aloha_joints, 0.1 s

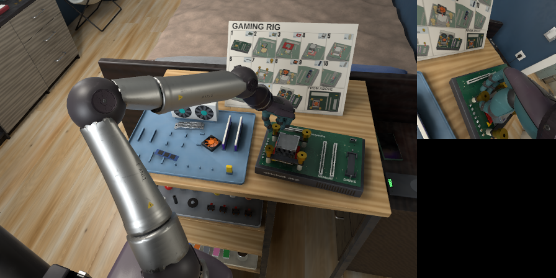R joints -48 38 -73 101 22 36 29, 556 -115 108, 1 0 -100, 59 -81 0, 20, tips 12 29 124, 24 63 127, 7 64 125, -10 43 56, -22 42 51. Torso joints 560. Base. Camera -109 -193 774, 62 28 -73, 33 -94 -8
[-0.832, 0.670, -1.278, 1.762, 0.379, 0.635, 0.498, 0.21, 0.012, 0.029, 0.124, 0.024, 0.063, 0.127, 0.007, 0.064, 0.125, -0.010, 0.043, 0.056, -0.022, 0.042, 0.051, 0.560, 0.000, 0.000, 0.000]

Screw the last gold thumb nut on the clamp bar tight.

[-0.833, 0.672, -1.279, 1.761, 0.379, 0.638, 0.501, 0.34, 0.015, 0.023, 0.124, 0.024, 0.071, 0.125, 0.007, 0.072, 0.125, -0.010, 0.041, 0.058, -0.022, 0.041, 0.053, 0.560, 0.000, 0.000, 0.000]
